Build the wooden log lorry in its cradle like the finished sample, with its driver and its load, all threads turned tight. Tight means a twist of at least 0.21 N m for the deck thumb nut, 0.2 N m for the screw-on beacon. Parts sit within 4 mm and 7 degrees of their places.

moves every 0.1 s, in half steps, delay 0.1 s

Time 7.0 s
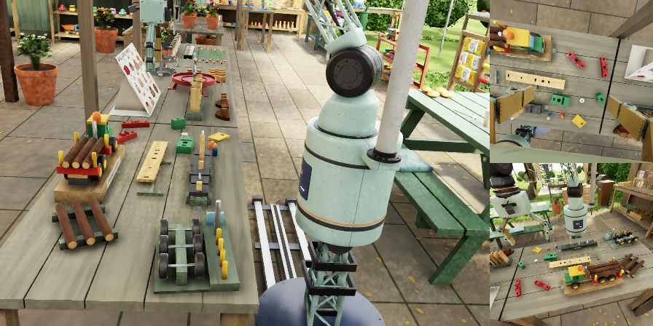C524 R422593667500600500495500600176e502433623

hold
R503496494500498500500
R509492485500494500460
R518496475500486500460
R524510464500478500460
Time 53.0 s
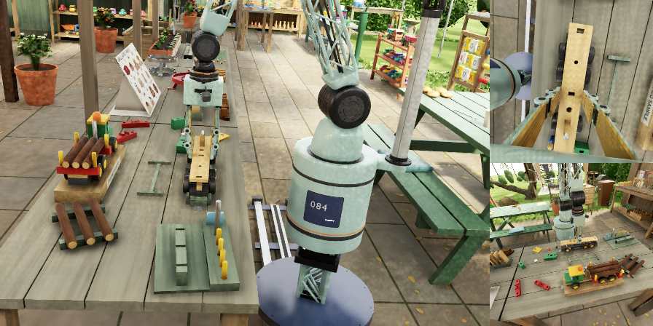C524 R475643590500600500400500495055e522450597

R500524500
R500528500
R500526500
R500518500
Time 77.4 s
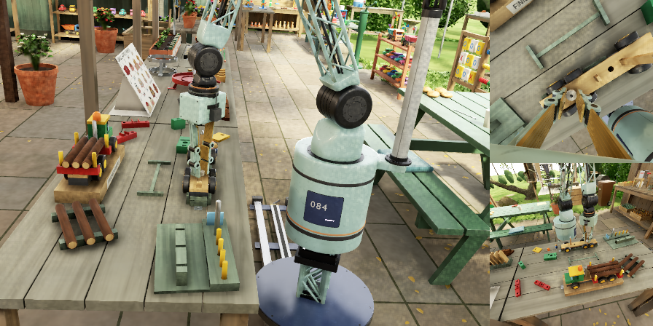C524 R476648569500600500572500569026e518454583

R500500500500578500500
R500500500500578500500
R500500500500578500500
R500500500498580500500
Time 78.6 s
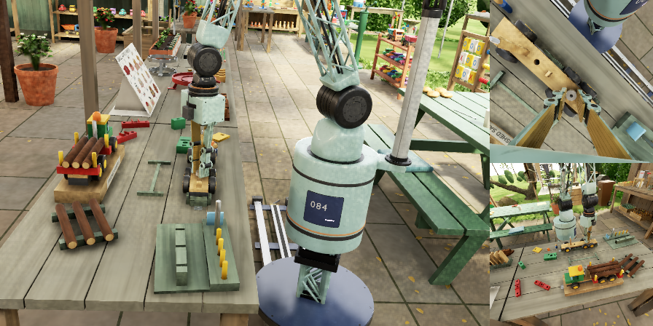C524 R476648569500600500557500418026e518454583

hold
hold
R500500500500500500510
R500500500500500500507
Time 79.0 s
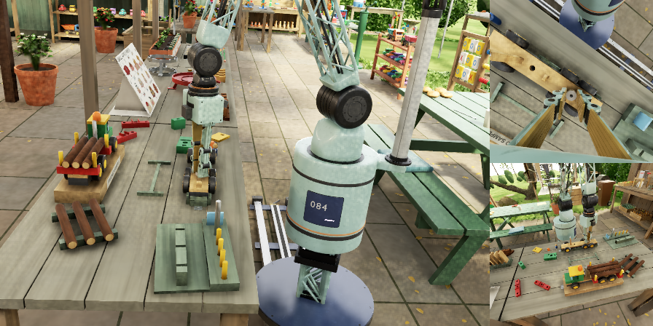C524 R476648569500600500549500413026e518454583

hold
hold
R500498500500494500500
R500494500500480500500
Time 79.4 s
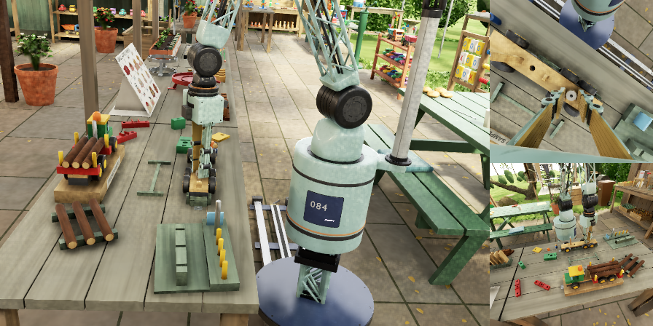C524 R476648569500600500549500413033e518454583

R500492500500460500500
R500496500500438500500
R500500500500424500500
R500500500500420500500
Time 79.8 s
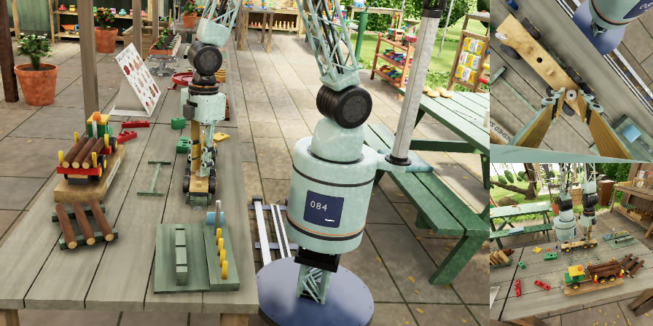C524 R476647569500600500573500431033e519453583

R500500500500420500500
R500500500500420500500
R500500500500418500500
R500500500500418500500
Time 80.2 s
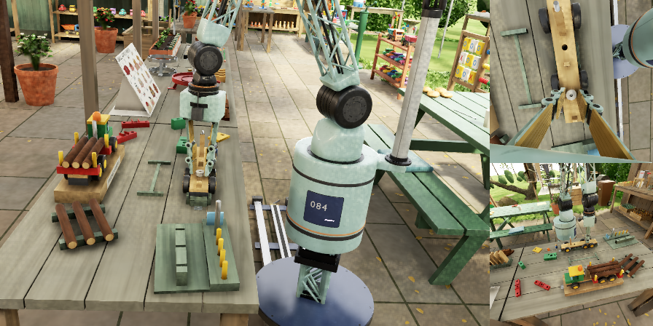C524 R476647569500600500599500486033e519453583

R500500500500420500500
R500500500500420500500
R500500500500420500500
R500500500500420500500
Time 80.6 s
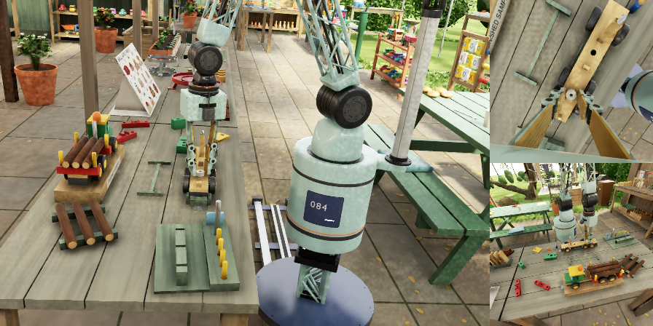C524 R476647569500600500589500546033e519453583

R500500500500420500500
R500500500500420500500
R500500500500420500500
R500500500500420500500
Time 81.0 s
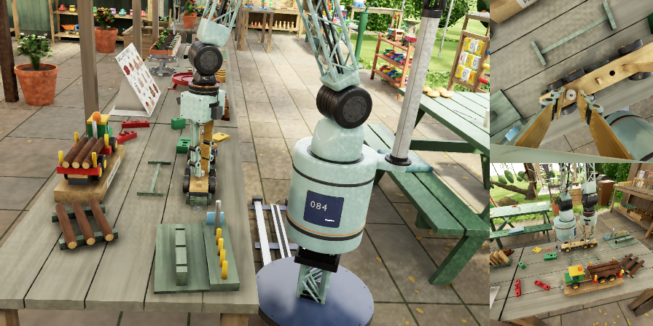C524 R476647569500600500546500589033e519453584

R500500500500418500500
R500500500502418500500
R500500500502420500500
R500500500500420500500
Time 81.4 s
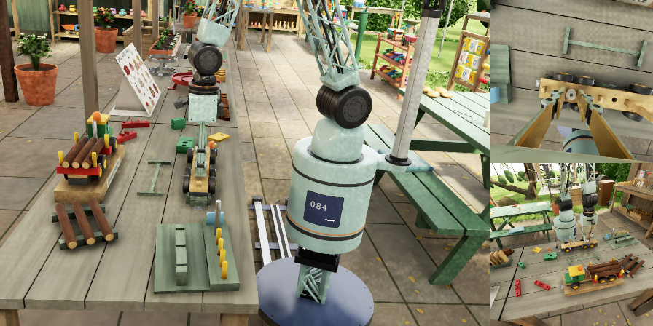C524 R476647569500600500485500599033e519453583

R500500502500420500500
R500500500500420500500
R500500500500420500500
R500500500500420500500
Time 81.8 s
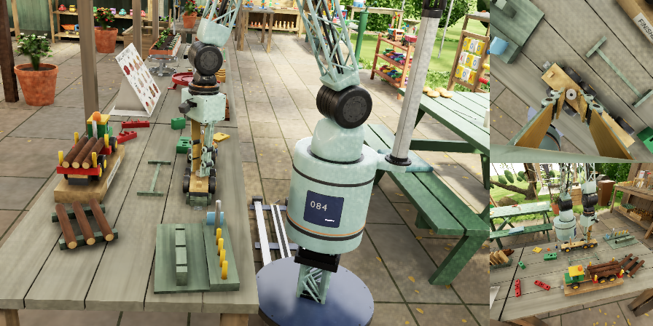C524 R476647569500600500431500572033e519453583

R500500500500420500500
R500500500500420500500
R500500500500420500500
R500500500500418500500
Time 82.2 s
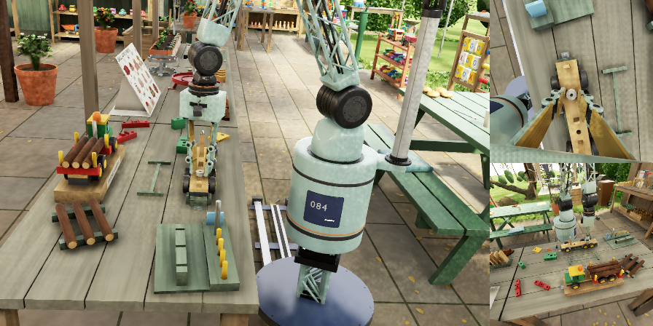C524 R476647569500600500401500511033e519453584

R498500500500418500500
R500500500500420500500
R500500500500420500500
R500500500500420500500
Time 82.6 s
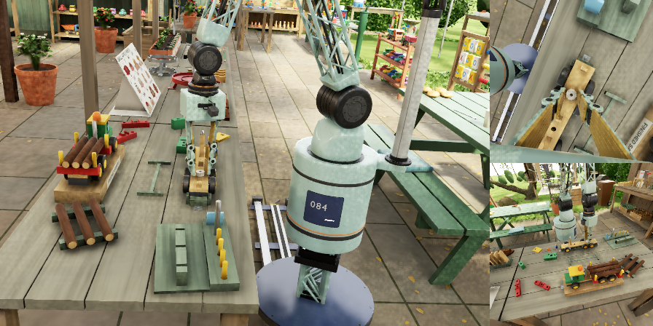C524 R476647569500600500413500451033e519453584

R500500500500420500500
R500500500500420500500
R500500500500420500500
R500502500500426500500
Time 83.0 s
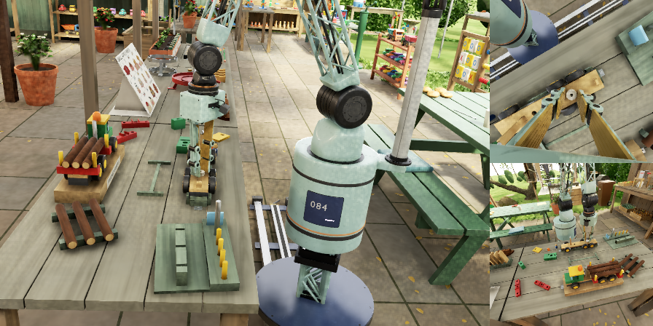C524 R476647569500600500458500409033e519453584

R500504500500442500500
R500506500500464500500
R500504500500484500500
hold
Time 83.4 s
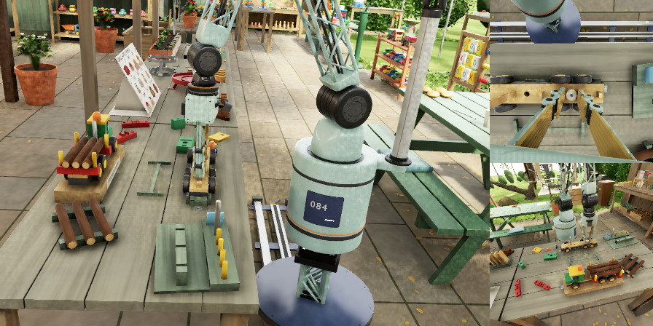C524 R476648569500600500493500400033e518454583

hold
R500500500500500500466
hold
hold
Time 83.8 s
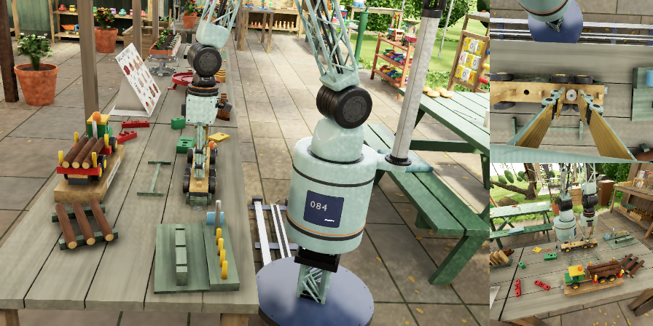C524 R476648569500600500495500400032e518454583

hold
hold
hold
R500500500500514500500
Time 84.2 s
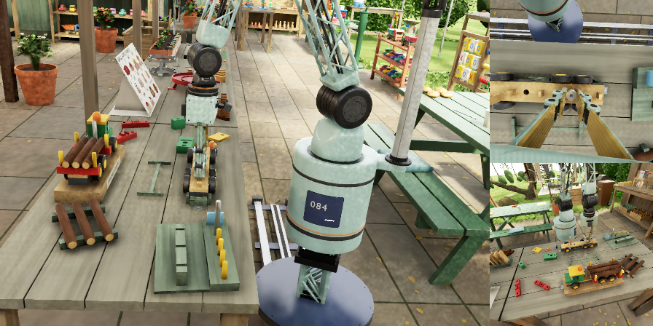C524 R476648569500600500495500400025e518454583

R500500500500544500500
R500500500500570500500
R500500500500578500500
R500500500500578500500
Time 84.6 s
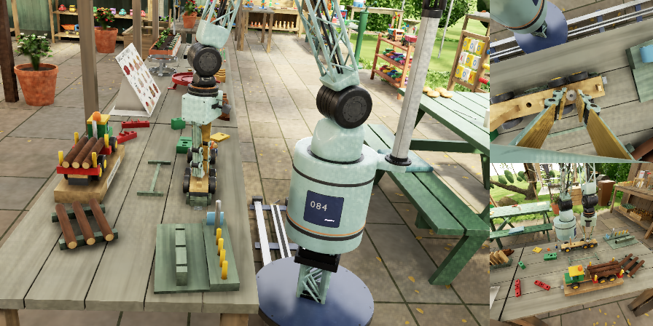C524 R476648569500600500458500409024e518454583

R500500500500578500500
R500500500500578500500
R500500500500578500500
R500500500500578500500
